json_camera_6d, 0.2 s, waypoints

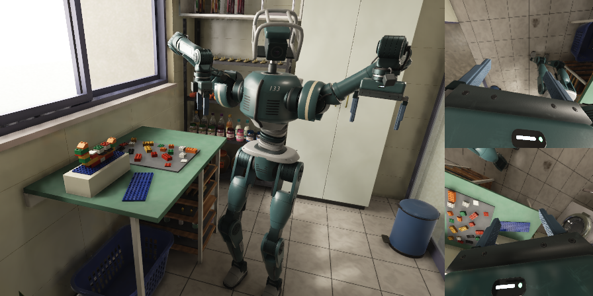R -81 -160 1196, -3 92 38, 34 37 -87, 81. L 452 -80 859, -4 93 37, -83 -24 51, 110. Base. Camera 679, 4 -93 -37
{"right": {"position": [-0.081, -0.160, 1.196], "rotation": [0.939, -0.104, 0.329, 0.343, 0.366, -0.865], "gripper": 0.081}, "left": {"position": [0.452, -0.080, 0.859], "rotation": [-0.559, 0.289, -0.777, -0.828, -0.239, 0.507], "gripper": 0.110}, "base": [0.000, 0.000, 0.000]}

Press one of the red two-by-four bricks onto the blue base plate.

{"right": {"position": [-0.112, -0.142, 1.249], "rotation": [0.983, -0.040, 0.182, 0.183, 0.384, -0.905], "gripper": 0.076}, "left": {"position": [0.452, -0.080, 0.859], "rotation": [-0.559, 0.289, -0.777, -0.828, -0.237, 0.508], "gripper": 0.110}, "base": [0.000, 0.000, 0.000]}
